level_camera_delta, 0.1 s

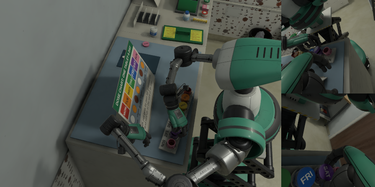R 198 1098 627, -10 99 -7, 60 1 -80, 38, tips 15 21 124, 23 73 125, 6 74 125, -11 43 56, -22 42 51. L 13 1050 518, 1 100 -1, -96 1 -28, 50, tips 15 -14 124, 24 -79 125, 6 -79 125, -10 -40 66, -22 -39 59. Base. Camera 1172, 2 79 61, 100 -2 0

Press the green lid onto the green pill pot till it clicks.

R497501498500500500485t500510498i499495499m500495498r500500500l500500501 L500500500500500500501t500500500i500500500m500500500l501500500 B500500500
